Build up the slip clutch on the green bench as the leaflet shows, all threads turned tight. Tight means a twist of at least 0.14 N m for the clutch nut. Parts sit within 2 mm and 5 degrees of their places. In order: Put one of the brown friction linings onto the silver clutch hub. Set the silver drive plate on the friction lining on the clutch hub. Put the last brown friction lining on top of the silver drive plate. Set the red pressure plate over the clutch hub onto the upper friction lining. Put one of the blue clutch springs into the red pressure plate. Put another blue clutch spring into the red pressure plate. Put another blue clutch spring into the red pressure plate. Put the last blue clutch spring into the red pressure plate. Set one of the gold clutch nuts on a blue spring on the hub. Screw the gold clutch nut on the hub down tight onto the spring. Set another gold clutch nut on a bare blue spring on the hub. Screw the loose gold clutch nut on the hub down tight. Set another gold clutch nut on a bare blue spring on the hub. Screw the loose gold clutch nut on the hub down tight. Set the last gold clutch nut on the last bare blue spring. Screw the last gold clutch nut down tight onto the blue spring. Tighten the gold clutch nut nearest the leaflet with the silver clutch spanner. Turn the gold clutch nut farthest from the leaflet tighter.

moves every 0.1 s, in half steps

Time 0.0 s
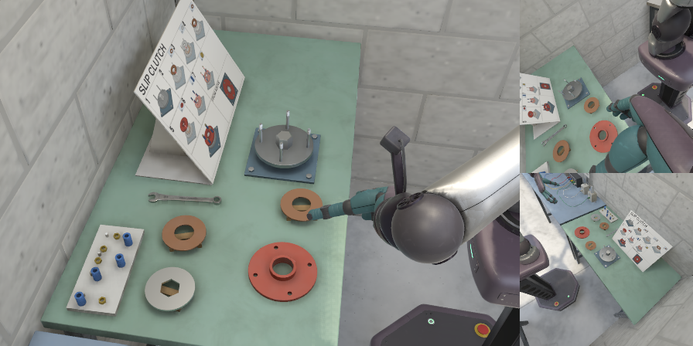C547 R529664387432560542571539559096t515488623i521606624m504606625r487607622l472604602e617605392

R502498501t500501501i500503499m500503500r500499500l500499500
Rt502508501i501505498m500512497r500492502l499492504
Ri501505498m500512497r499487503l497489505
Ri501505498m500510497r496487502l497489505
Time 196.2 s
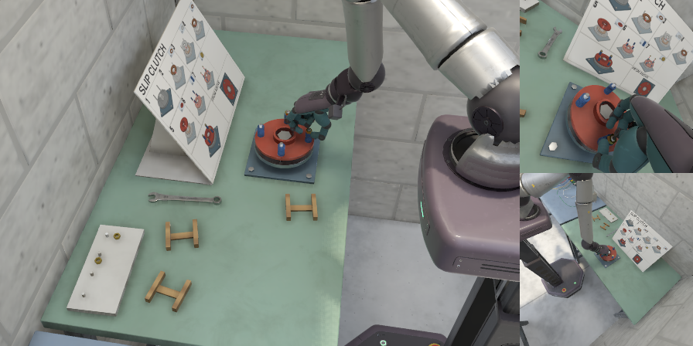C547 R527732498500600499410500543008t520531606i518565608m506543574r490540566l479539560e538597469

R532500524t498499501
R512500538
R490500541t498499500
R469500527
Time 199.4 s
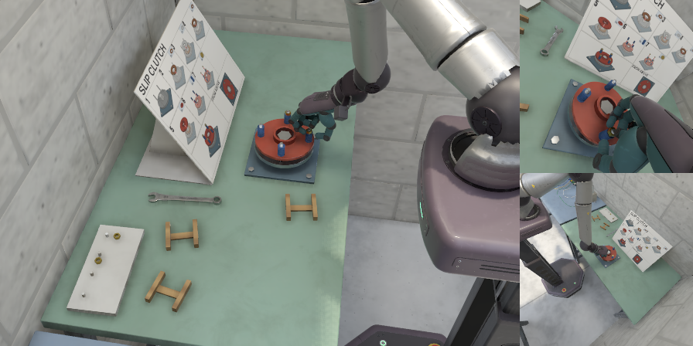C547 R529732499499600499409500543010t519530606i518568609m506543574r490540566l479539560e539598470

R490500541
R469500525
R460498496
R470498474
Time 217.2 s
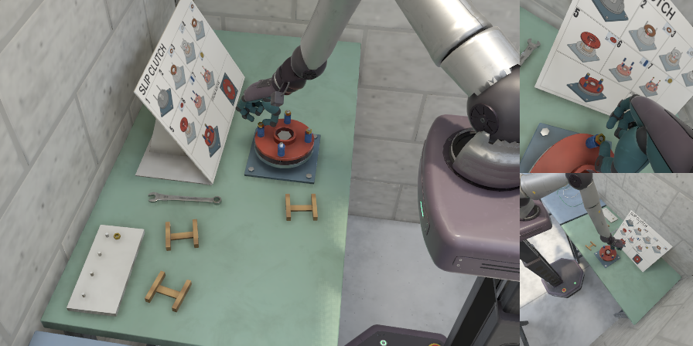C547 R498731509501600500410501543010t514528607i518564607m506543574r491540566l479539560e544598474

R517498455
R532498470t505501499
R544498497
R532498524t501500500
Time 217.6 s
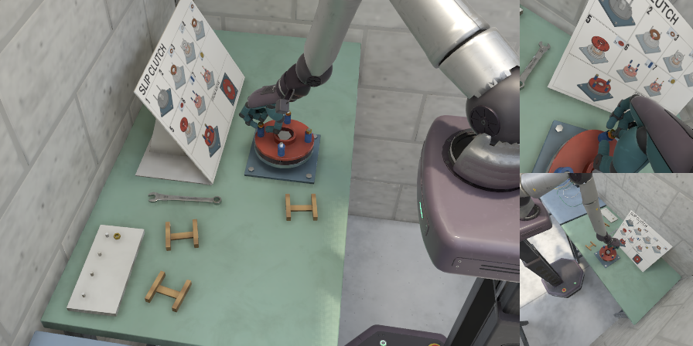C547 R501731503500600500409500542010t518529606i518565608m506543574r491540566l479539560e542596471

R513498540i500499500
R491500545t499500501
R469500525t499500500i500496499
R458500497i500499500
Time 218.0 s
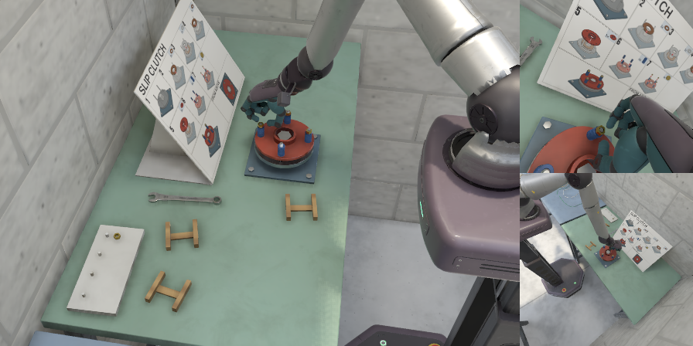C547 R501731509500600500409500543010t518529607i518565608m506543574r491540566l479539560e545598475

R466498475
R480498474
R485496479t504502500
Rt506502499
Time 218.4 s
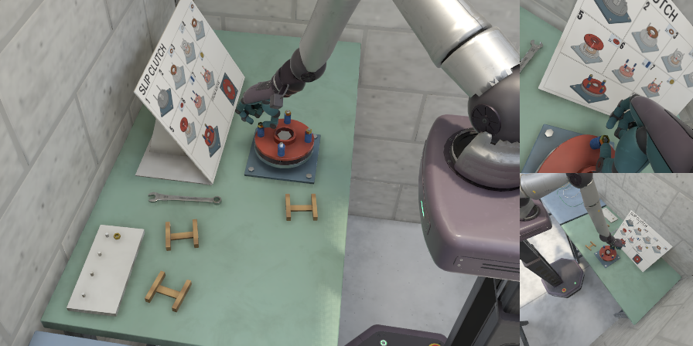C547 R497731507501600500410501543012t514527608i518564608m506543574r491540566l479539560e542598473

Rt505503498
Rt502504497
Rt500504498
Rt500504498
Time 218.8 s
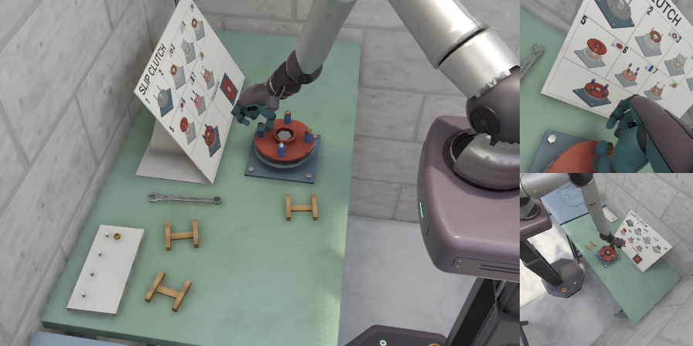C547 R495731506500600500409500542010t520528606i518564608m506543574r491540566l479539560e541598472

R513498493t499504499
R526498480t498503499
R541498481
R550498493t498499501
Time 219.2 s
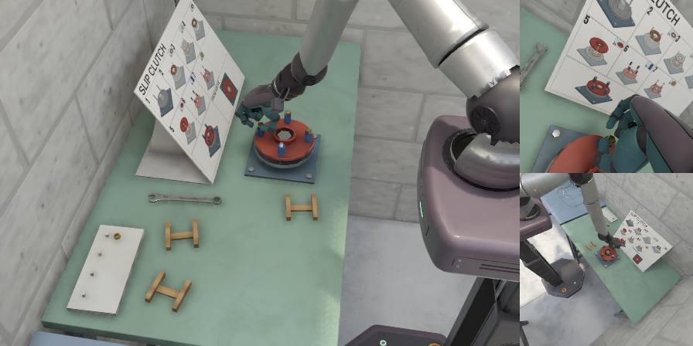C547 R498731504500600500410500543007t519532605i518564608m506543574r491540566l479539560e541596471

R538498514t499498501
R519500533e523508520
R496502538e514514517
R471502529i501494498
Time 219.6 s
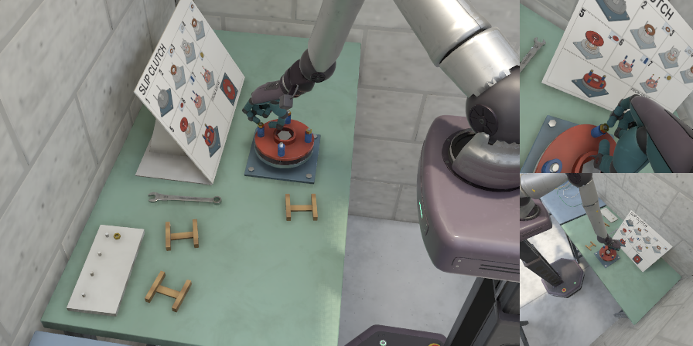C547 R502731508500600500409500543009t518530606i517566608m506543574r491540566l479539560e544597473

R459500507i500498499
R463498481
R486498464
R509496455i500501500
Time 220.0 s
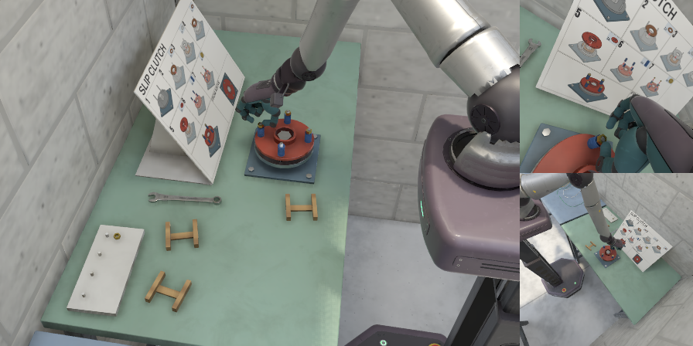C547 R498731509501600500410501543010t514529607i518564607m506543574r491540566l479539560e542598473

R525498464t505501499
R540498487
R538498514t501500500
R519498533
